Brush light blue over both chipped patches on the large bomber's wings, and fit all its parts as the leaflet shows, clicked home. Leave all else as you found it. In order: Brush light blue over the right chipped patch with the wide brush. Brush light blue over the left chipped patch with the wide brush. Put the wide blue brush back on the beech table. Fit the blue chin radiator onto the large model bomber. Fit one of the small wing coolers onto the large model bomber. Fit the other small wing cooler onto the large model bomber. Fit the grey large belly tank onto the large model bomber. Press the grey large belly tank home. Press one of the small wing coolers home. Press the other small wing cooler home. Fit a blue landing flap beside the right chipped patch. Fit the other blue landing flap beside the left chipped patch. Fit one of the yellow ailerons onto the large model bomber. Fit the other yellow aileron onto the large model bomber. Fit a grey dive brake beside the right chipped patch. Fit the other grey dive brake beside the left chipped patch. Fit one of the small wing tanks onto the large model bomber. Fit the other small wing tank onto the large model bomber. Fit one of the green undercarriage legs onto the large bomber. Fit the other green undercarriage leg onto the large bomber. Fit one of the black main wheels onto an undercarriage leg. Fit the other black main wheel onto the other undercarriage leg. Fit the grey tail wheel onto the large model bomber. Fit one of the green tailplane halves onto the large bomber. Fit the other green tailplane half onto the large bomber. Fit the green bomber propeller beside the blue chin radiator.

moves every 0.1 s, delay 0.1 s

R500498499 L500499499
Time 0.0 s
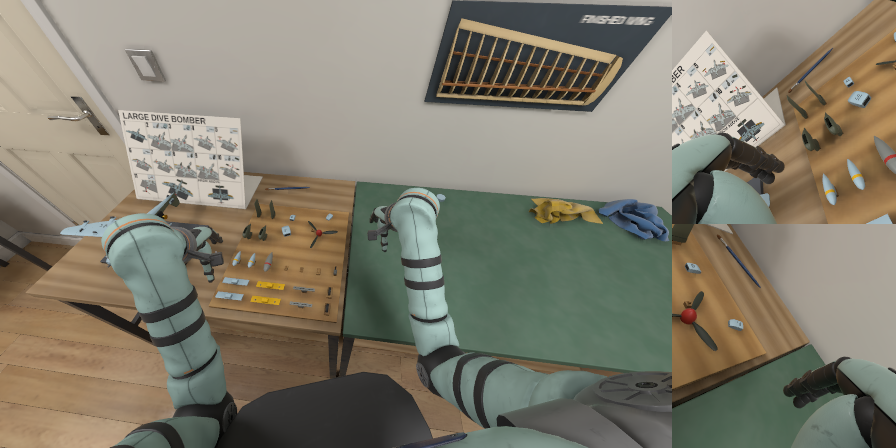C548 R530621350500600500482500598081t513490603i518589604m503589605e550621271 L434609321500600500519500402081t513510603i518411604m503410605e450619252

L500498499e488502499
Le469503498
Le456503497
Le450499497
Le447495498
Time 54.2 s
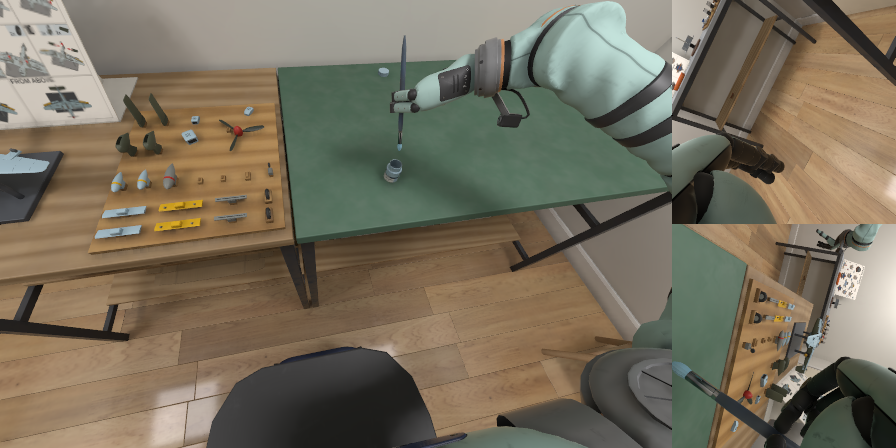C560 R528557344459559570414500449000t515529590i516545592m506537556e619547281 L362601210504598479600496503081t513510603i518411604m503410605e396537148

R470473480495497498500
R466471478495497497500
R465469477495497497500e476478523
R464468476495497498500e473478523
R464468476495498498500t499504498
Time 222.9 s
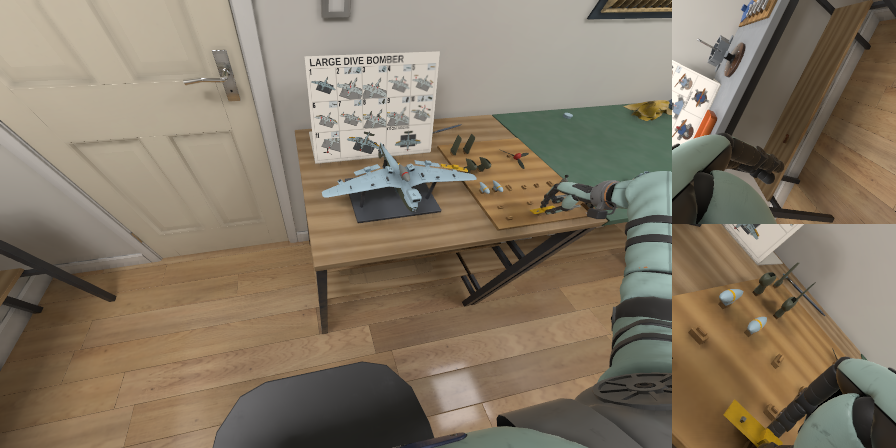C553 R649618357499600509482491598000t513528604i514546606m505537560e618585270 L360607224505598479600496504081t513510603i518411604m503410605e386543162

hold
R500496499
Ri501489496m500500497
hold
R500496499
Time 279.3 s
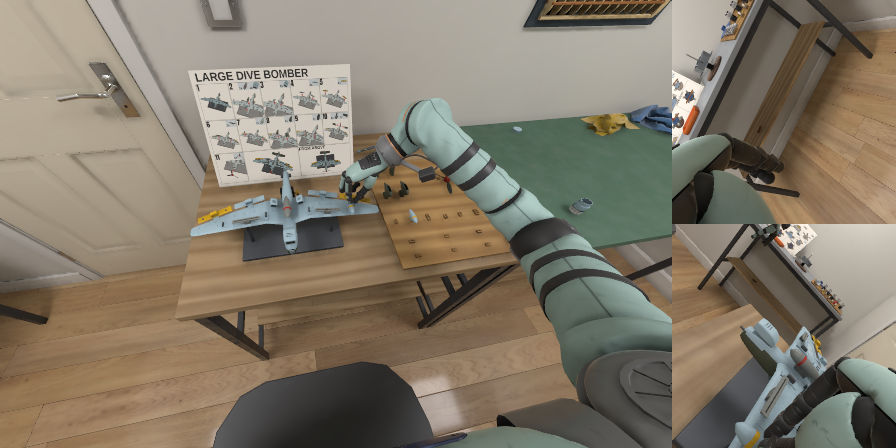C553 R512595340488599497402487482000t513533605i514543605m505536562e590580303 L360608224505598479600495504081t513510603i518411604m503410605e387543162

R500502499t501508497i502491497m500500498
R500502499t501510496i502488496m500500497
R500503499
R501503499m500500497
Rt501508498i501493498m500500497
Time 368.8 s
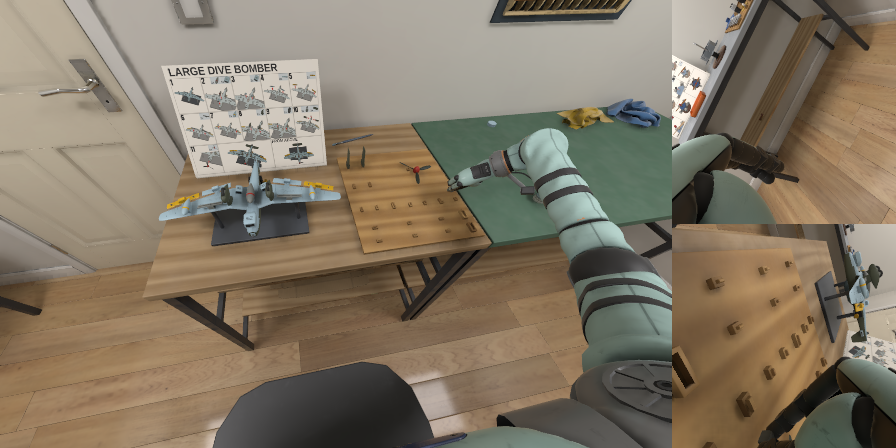C553 R586616372493590542402500483000t512531605i513547606m506537554e606581289 L359607224505598479600496504081t513510603i518411604m503410605e384543162

B526552500
B528556500
B528558499
B527556499
B526553500
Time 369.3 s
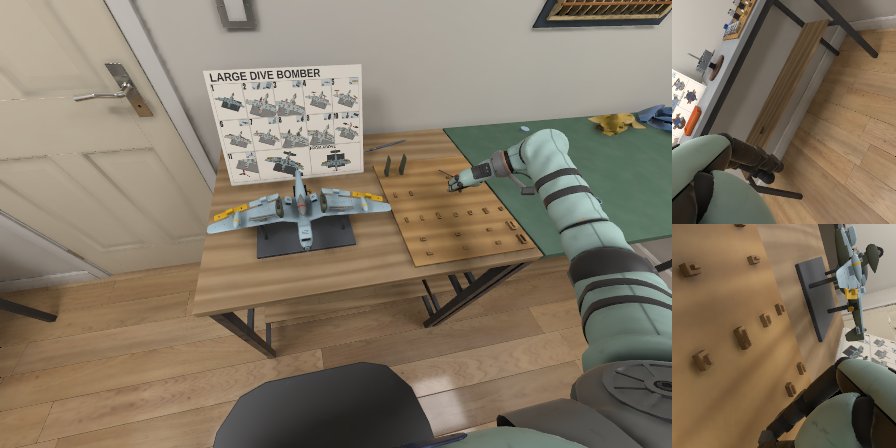C553 R587616371493591542402500483000t512531605i513547606m506537554e608581288 L360608224505598479600496504081t513510603i518411604m503410605e386543162

B524548500
B520541500
B516532500
B511522499
B506512499
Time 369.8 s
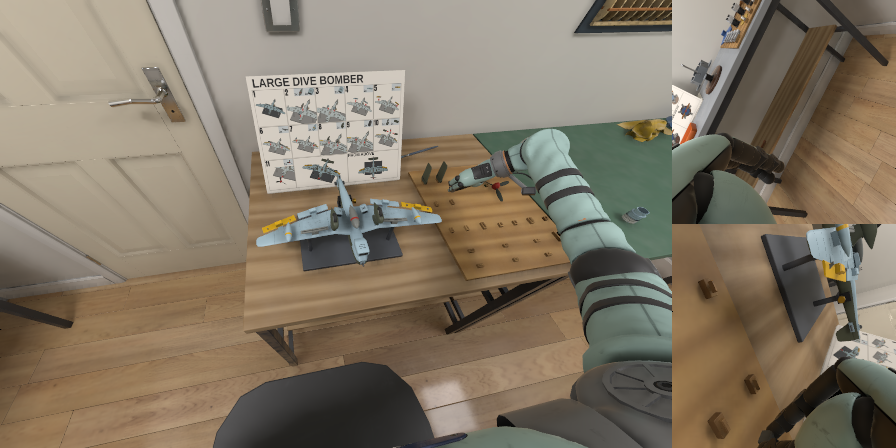C553 R588615371494591542402501483000t512531605i513547606m506537554e610580288 L360608224506598479600495503081t513510603i518411604m503410605e388543161

hold
R503499499t502511497i502487495m500501499
hold
hold
hold
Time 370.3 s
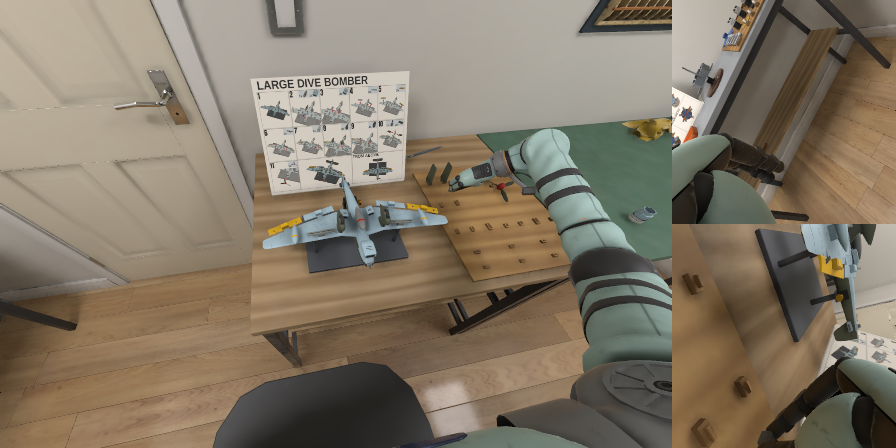C553 R587616371493591542402500483000t512530605i513546606m506538553e608580288 L360608224505598479600496504081t513510603i518411604m503410605e386543162

hold
hold
hold
hold
Re507490500
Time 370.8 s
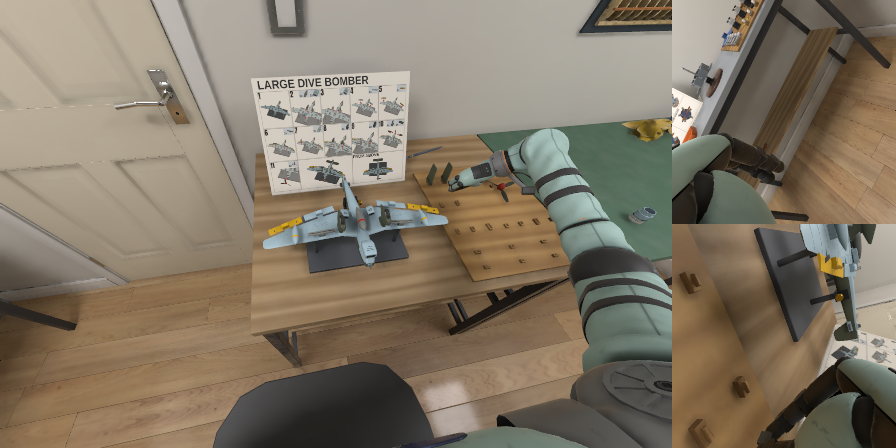C553 R587616371493591542402501483000t513529605i513546606m506538553e608580288 L360608224505598479600496504081t513510603i518411604m503410605e386543162

Re512480499
R500498499e512476500
Re510476501
Re508477502
R500498499e507476503
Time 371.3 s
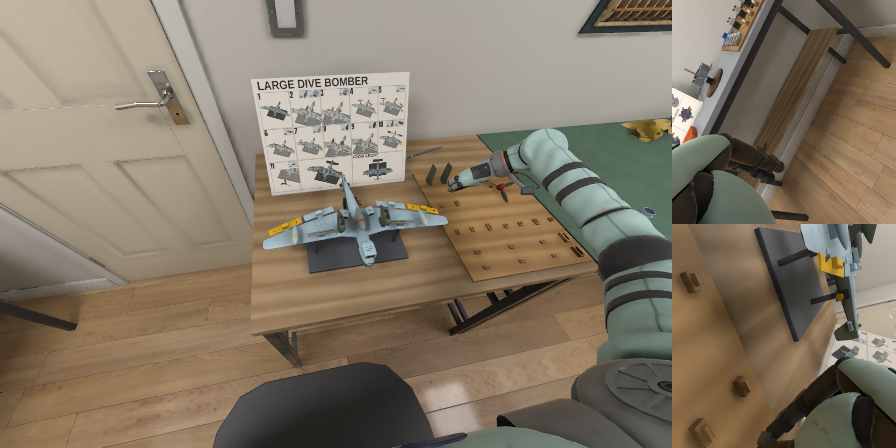C553 R587616372493591542402501483000t513529605i513546606m506538553e613571288 L360608224505598479600496504081t513510603i518411604m503410605e386543162

Re505477503
Re502482503
hold
R500498499
hold
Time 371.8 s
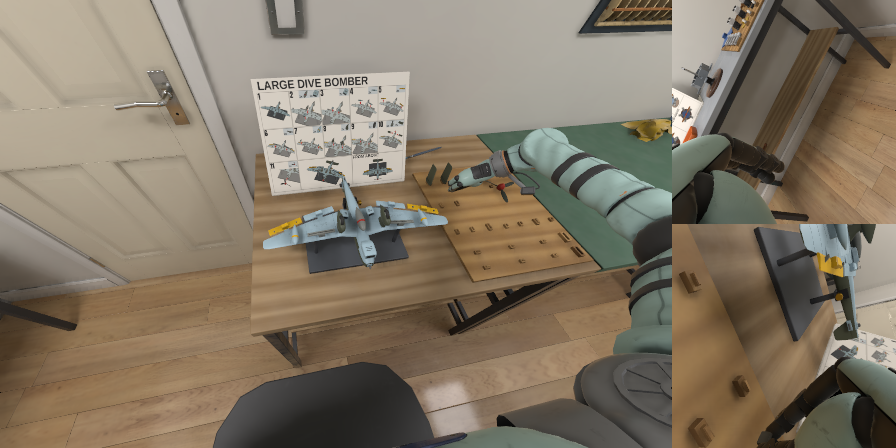C553 R587616372493590542401501483000t513529605i514546606m506538553e616561289 L360608224505598479600496504081t513510603i518411604m503410605e386543162

hold
R490496499
R478492498500500501500
R466488497500501502500
R458485497500501502500e499493504
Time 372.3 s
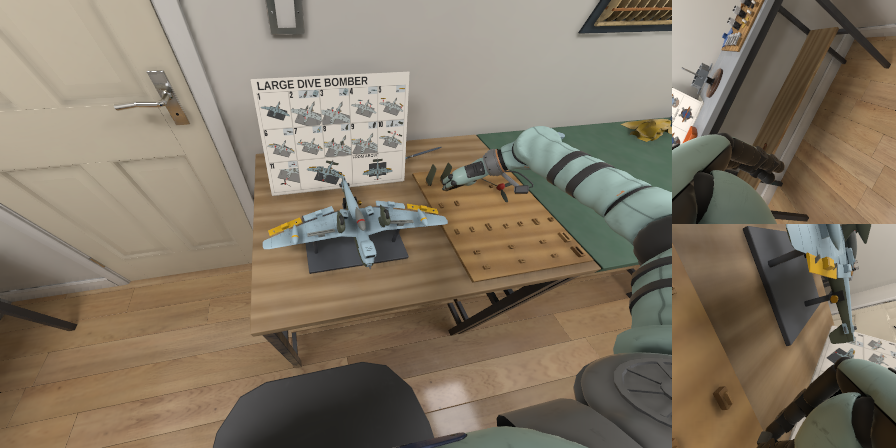C553 R580614371493591542401500483000t513529605i514546606m506538553e616561289 L360608224505598479600496504081t513510603i518411604m503410605e386543162

R452484496500500502500e496492507
R450483496500500503500
R449482496500501503500
R450483496500501503500
R449483497t503513496i502489496
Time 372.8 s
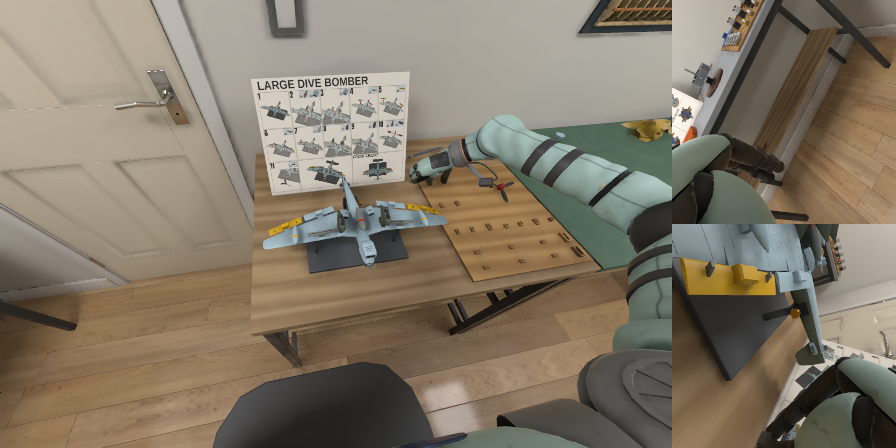C553 R553606370490590542401496485000t513529605i514546606m506538553e613557293 L360608224505598479600496504081t513510603i518411604m503410605e386543162

R450483497500500502500
R449483496500501503500e482494518
R450483496500501503500
R451483497500500503500
R453486497500500503500
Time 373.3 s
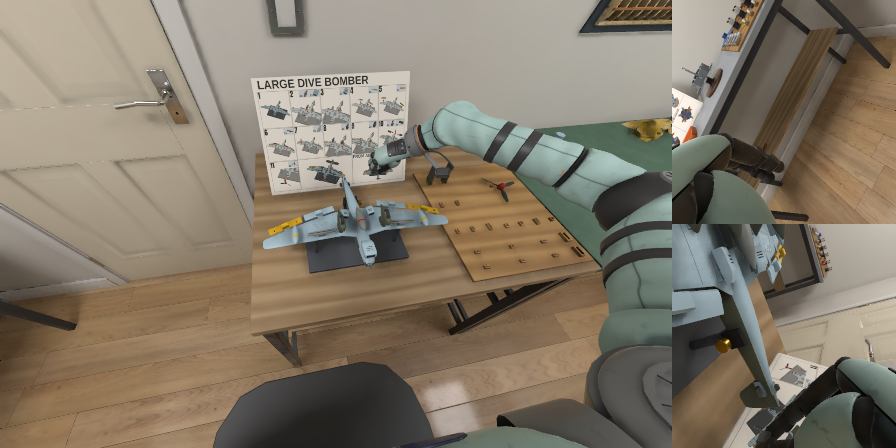C553 R525597368487590542401492486000t514529605i514546606m506538553e605555302 L360608224505598479600496504081t513510603i518411604m503410605e387543162

R461495496500501502500
R470504497500501502500
R483512498
R494515499
R500510499
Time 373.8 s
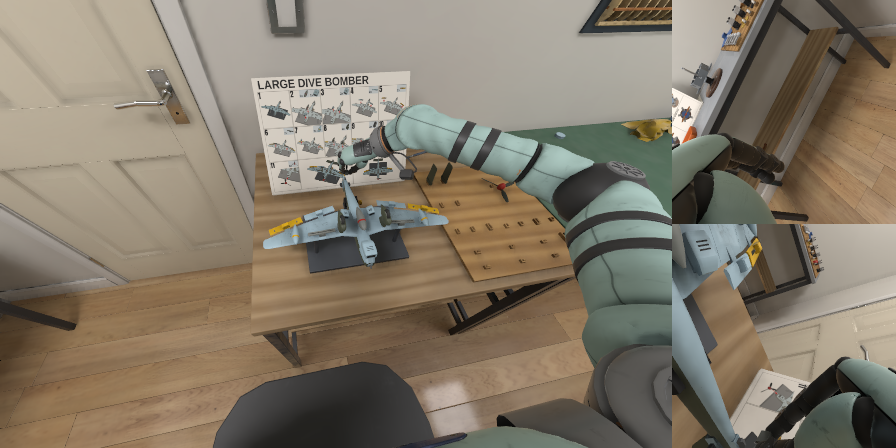C553 R509599367484590541401489487000t514529605i514546606m506538553e594557308 L360608224505598479600495504081t513510603i518411604m503410605e387543162

Rt500513496
hold
hold
R500500500501499496500
R499501501502498493500
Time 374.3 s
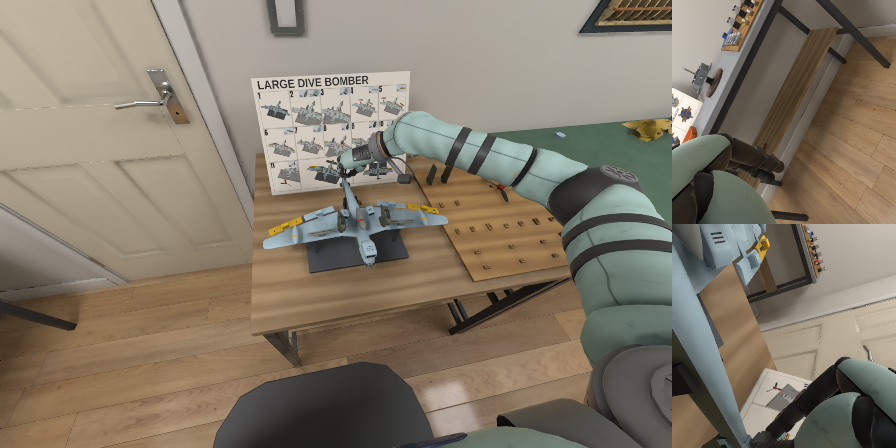C553 R509601367485590541401490487000t513529605i514546606m506538553e594558308 L360608224505598479600495504081t513510603i518411604m503410605e387543162

R499501500
R500502499
R501502499500500499500
R501502499
R501502499e499499501
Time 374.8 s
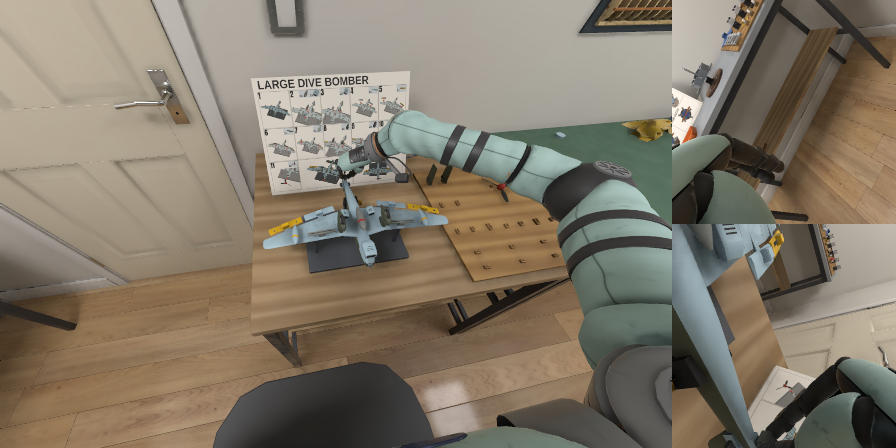C553 R508603368490590543401496485000t513530605i514546606m506538553e592558309 L360608224505598479600495504081t513510603i518411604m503410605e387543162

R501503499e500499500
R501503500
R501503500
hold
hold
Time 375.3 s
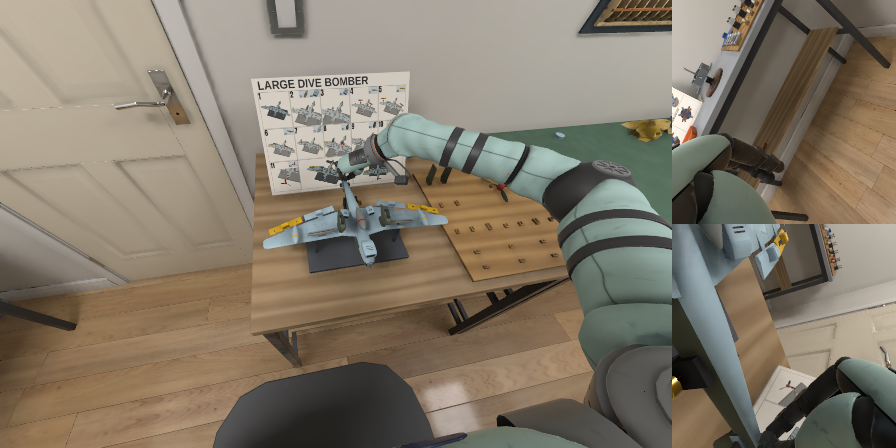C553 R508604368490590543401496485000t512530605i514546606m506538553e592557310 L360608224505598479600495504081t513510603i518411604m503410605e386543162

R500500500
R500498500t502510497i501492497
Rt500503499i500497499
Rt499500500i500501500
Rt499499500i500501500
R501499500t500498500i500502500
